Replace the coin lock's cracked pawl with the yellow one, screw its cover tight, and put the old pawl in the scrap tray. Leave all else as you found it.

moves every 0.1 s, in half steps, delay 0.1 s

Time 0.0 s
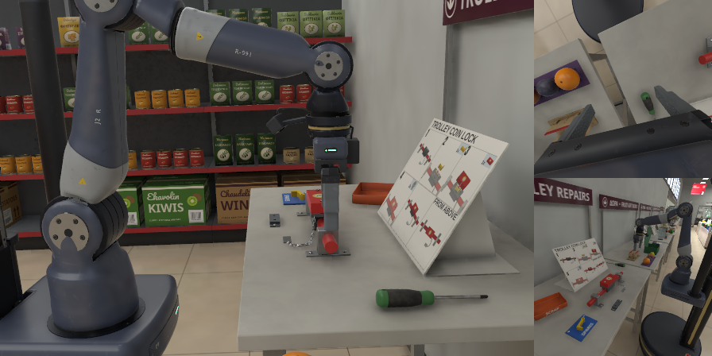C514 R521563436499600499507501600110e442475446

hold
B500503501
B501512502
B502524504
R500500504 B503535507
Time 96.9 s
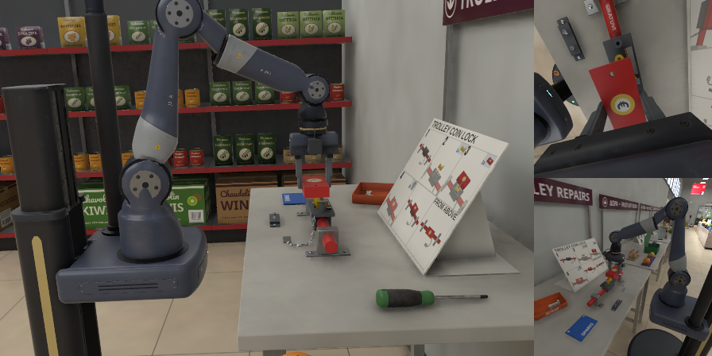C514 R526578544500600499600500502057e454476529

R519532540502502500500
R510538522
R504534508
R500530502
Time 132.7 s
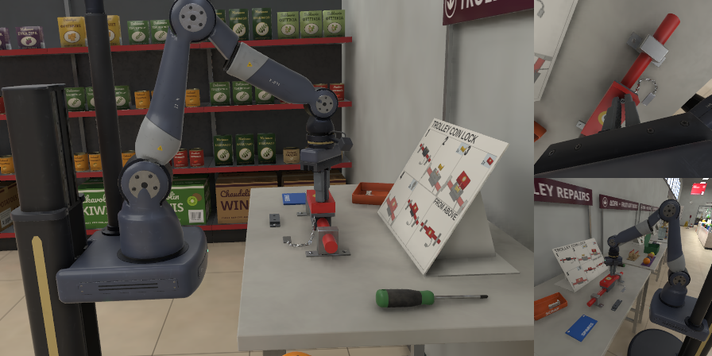C514 R529585537500600500438500422009e459478527

R498500498500546500500
R498500498500578502500
R498500498502602502500
R498500498502612500500
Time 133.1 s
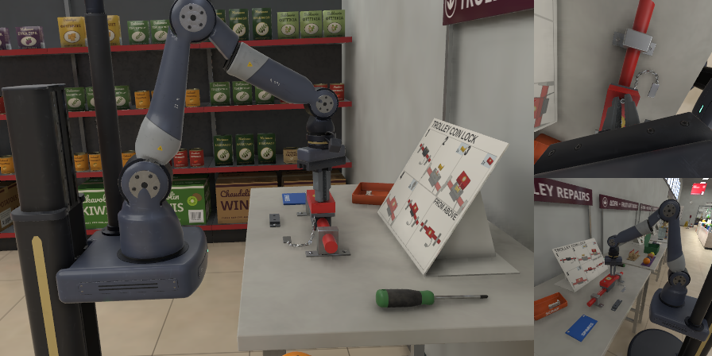C514 R529585537500600500406500465009e459478527

R498500498500616500500
R498500498500618502500
R498500498500618502500
R498500498500620500500
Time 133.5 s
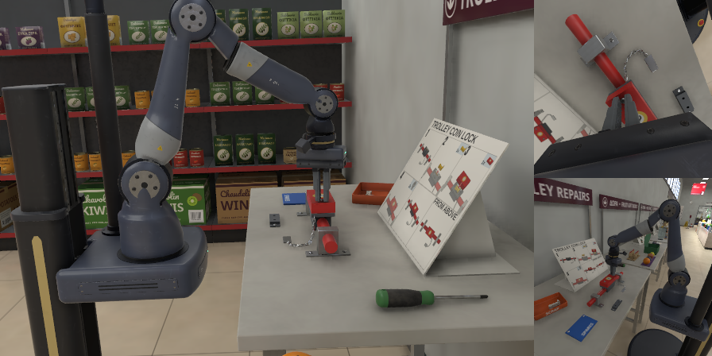C514 R529585537500600500414500552009e459478527

R498500498500616500500
R498500498502616502500
R498500498502618502500
R498500498502618500500
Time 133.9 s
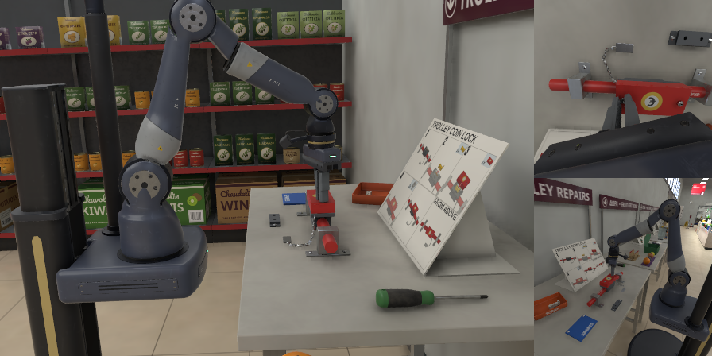C514 R529585537500600500486500599009e459478527

R498500498500618500500
R498500498500618502500
R498500498502620502500
R498500498502618500500
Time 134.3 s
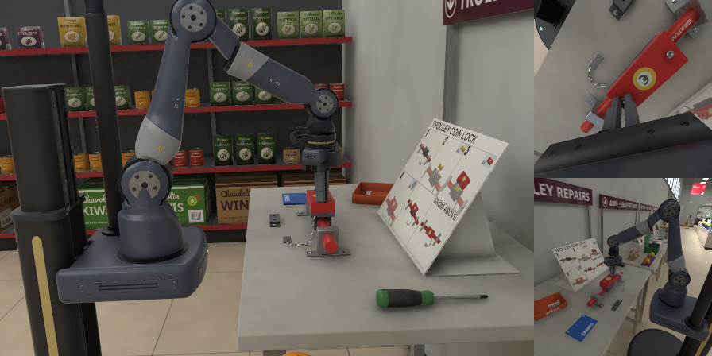C514 R529585538500600500569500572009e459478527

R498500498500616500500
R498500498500616500500
R498500498500616500500
R498500498500618500500
